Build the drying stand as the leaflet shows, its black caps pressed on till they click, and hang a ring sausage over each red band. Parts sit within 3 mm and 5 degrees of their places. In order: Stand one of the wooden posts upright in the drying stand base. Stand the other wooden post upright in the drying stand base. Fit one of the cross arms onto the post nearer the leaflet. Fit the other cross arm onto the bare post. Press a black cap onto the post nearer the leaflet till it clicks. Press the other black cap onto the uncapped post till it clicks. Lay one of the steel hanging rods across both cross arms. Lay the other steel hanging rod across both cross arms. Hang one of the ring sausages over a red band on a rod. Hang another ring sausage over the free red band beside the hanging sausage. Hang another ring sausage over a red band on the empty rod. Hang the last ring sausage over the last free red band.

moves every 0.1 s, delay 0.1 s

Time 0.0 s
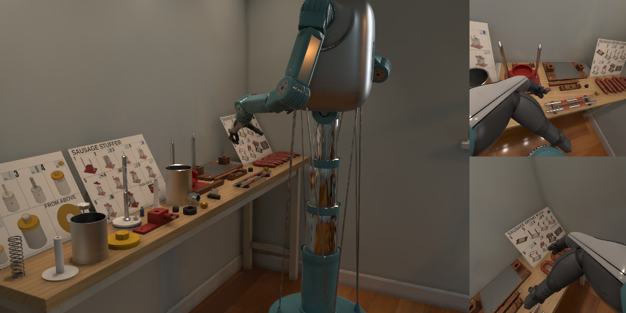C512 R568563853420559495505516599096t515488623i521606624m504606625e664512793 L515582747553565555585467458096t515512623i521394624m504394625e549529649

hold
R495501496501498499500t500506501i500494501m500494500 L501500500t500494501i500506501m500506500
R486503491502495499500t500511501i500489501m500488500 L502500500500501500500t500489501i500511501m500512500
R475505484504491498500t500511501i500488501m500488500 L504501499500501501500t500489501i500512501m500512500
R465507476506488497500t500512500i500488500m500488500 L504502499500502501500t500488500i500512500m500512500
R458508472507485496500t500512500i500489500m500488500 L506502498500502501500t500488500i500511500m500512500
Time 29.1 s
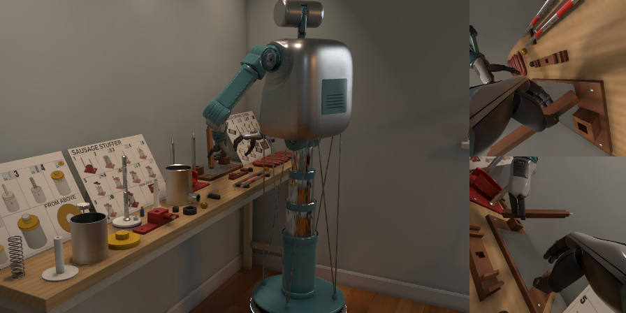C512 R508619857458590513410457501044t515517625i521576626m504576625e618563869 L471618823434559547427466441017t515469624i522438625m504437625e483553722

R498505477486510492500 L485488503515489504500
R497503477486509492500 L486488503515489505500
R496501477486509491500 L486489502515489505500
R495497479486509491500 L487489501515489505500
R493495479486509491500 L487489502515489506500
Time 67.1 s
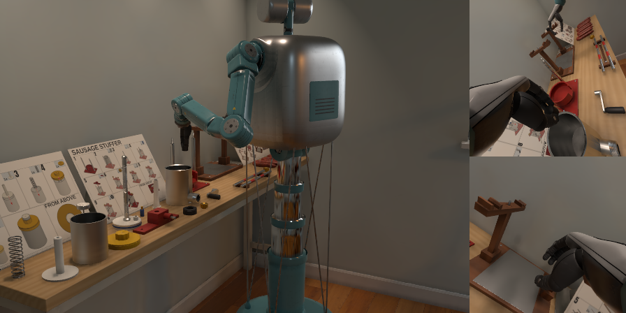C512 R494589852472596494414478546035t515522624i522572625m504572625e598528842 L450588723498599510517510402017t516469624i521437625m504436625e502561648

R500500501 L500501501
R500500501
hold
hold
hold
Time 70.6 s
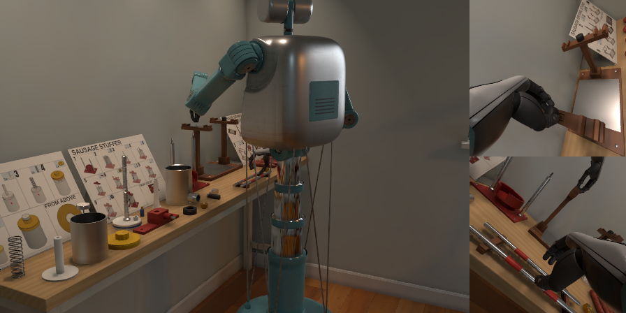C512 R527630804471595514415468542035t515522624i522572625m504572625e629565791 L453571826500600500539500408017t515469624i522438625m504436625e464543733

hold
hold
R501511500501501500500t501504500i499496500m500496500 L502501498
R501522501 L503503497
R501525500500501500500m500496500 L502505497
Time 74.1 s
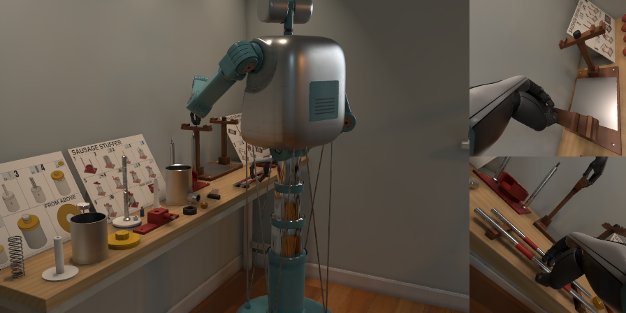C512 R527641805471595515416468543025t515526624i521566625m504567626e625568783 L454576825501600500539500408015t517467623i521439624m503436625e465545732

hold
L500502500
L500503500
L500504500
L500504500
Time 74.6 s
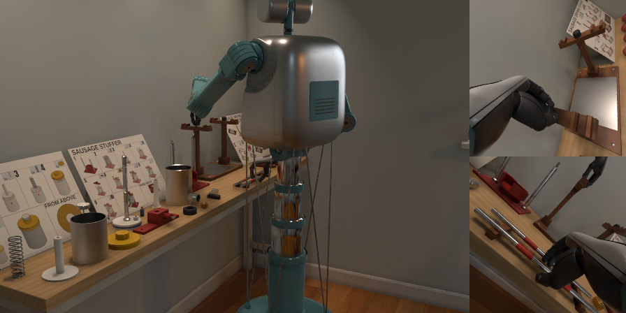C512 R527641805471595515416468543025t515526624i521566625m504567626e625568783 L454577825501600500539500408015t517467623i521439624m504436625e465546732

L500503500
hold
hold
Lt500487496i499508498m501506498
Lt500495499i500503499m500502499
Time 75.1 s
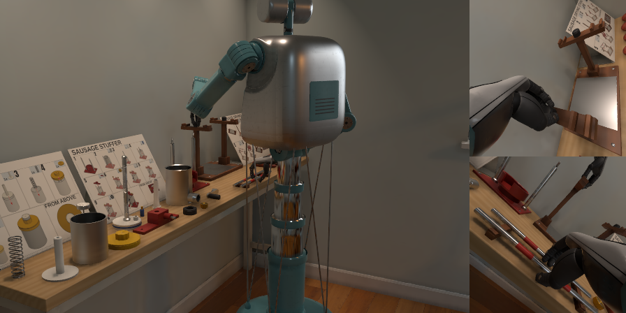C512 R527641805471595515416468543025t515526624i521566625m504567626e625568783 L454577825501600500539500408015t517467623i521439624m504436625e465546732

Lt500501500i500499500m500499500
Lt500501500i500499500
Lt500501500i500498500m500498500
Lt500502500i500498500m500498500
Lt500505500i500495500m500495500
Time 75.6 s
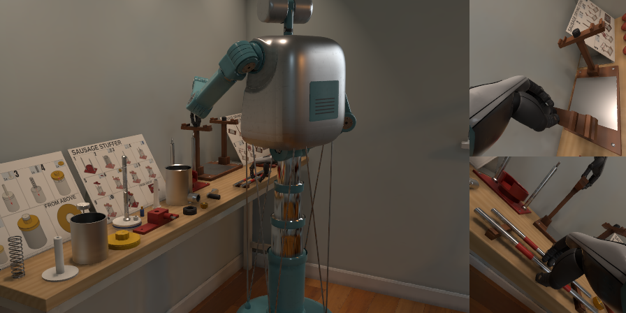C512 R527641805471595515416468543025t515526624i521566625m504567626e625568783 L454577825501600500539500408020t517470624i521437625m503434625e465546732

Lt499506500i500495500
Lm500498500
hold
Li500499500
L500498500m501500500
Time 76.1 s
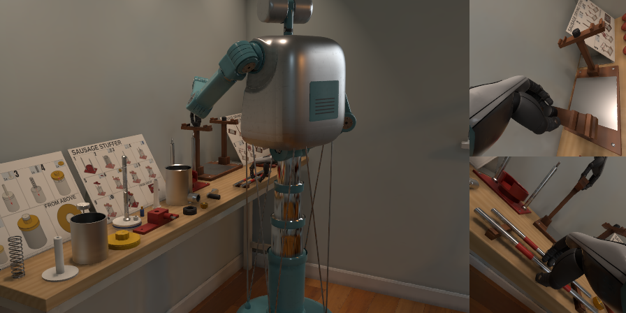C512 R527641805471595515416468543025t515526624i521566625m504567626e625568783 L454577825501600500539500408030t516475624i521431625m503430625e465546732

L500497500
L500497500
hold
hold
hold
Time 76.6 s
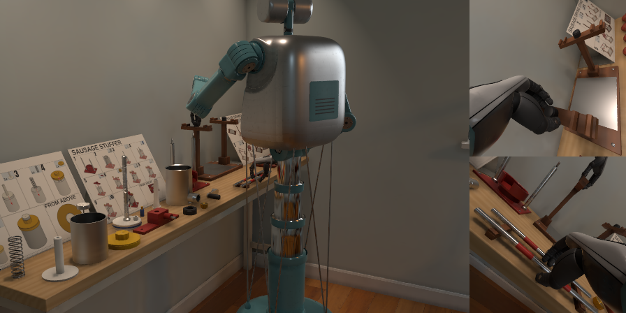C512 R527641805471595515416468543025t515526624i521566625m504567626e625568783 L454576825501600500539500408030t516476624i521431625m504430625e465546732

Lt499496500i500503500m500505500
Lt499491500i500509500
Li500508501m500505500
Lt500497500i500503500m500505500
Lt501497499m500502499
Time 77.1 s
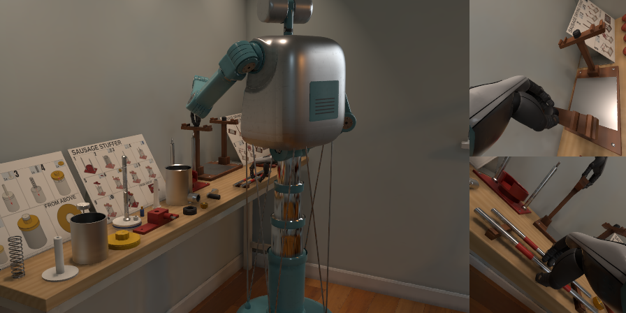C512 R527641805471595515416468543025t515526624i521566625m504567626e625568783 L454576825501600500539500408020t515471624i521437626m504435626e465546732

Lt502485495i499508497m500505498
Lt503473490i499515494m500508496
Lt502476491
Lt502477491i499516494m500510496
hold
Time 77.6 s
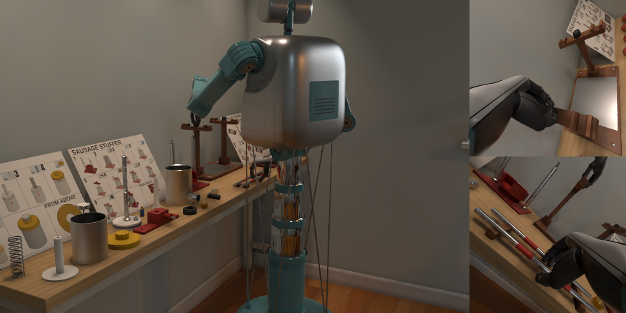C512 R527641805471595515416468543025t515526624i521566625m504567626e625568783 L454576825501600500539500408016t516467623i521438624m504435625e465546732

hold
L500503500t501480493i499514495m501509497
L500505500t501483494i500512496m501508497
L500507500
L500510499t502479492i499514495m501509497
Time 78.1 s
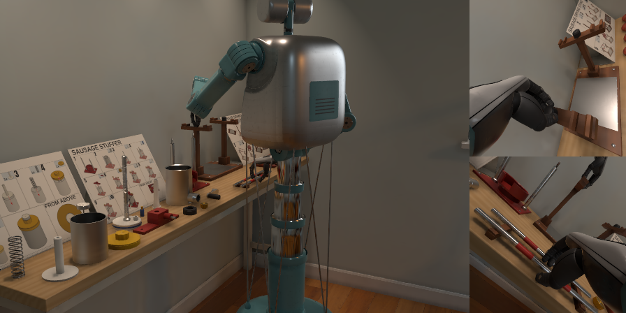C512 R527641805471595515416468543025t515526624i521566625m504567626e625568783 L454577825500600501539500408016t515467623i521438624m504435625e465546732

L500512499t502476491i499516495m500510497
L500514499t502474489i499517493m500511496
L499516498
L499516498i498515494
Lt503475490m501510497
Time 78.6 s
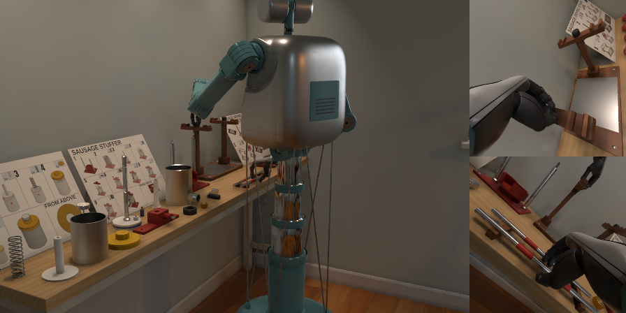C512 R527641804471595515416467543025t515526624i521566625m504567626e625568783 L454578825500600502539502408011t515466623i522444623m503435624e466547731

L499513498
R499500501 L499508498
L499501497
L498495498
L499490499
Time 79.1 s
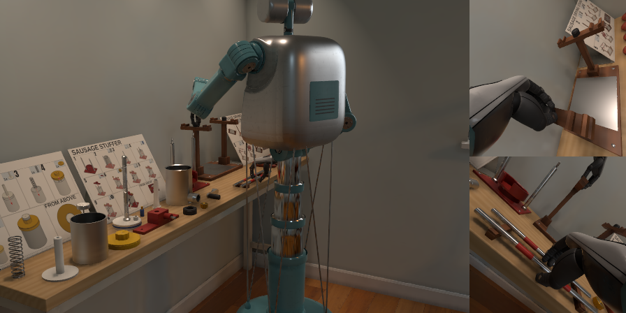C512 R527641805471595515416468543025t515526624i521566625m504567626e625568784 L454578825500600500539500408012t515465623i521443623m503434625e465547732

L500490500t503477491m502513496
hold
Lt502484495i499508497m502510497
Lt502483494i499509497
Lt502481493m501511497
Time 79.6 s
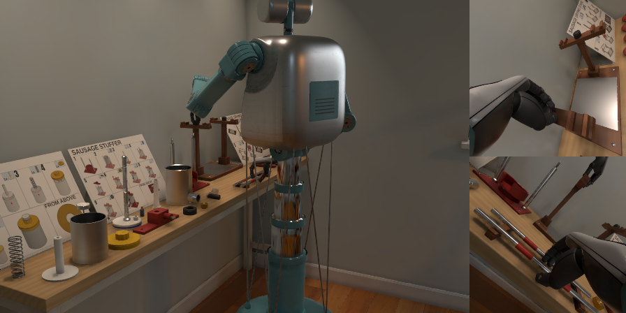C512 R527641805471595515416468543025t515526624i521566625m504567626e625568784 L454575825500600500539500408013t515466623i521442624m504434626e465546732

Lt502479492i499511496m501512496
hold
Lt502481493i499510496m501511496
hold
Lt502482494i499508497
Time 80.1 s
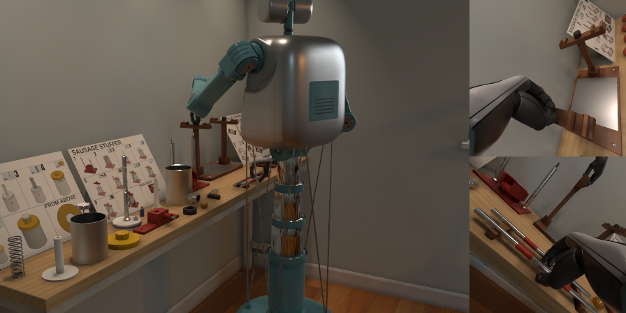C512 R527641805471595515416468543025t515526624i521566625m504567626e625568784 L454575825500600500539500408012t515466623i521443624m503435626e465546732

Rt500504500i500498500m500496500 L500500500t501487496i499506498m501508498
Rt500506500i500496500m500494500 L500504500t500495498i500502499m500503499
Rt500506500i500495500 L500507500t500500499i500499500m500499500
Rt500505500i500495500m500494500 L501506500t500501500i500499500m500499500
Rt500504500i500495500m500494500 Lt500501500i500498500m500498500
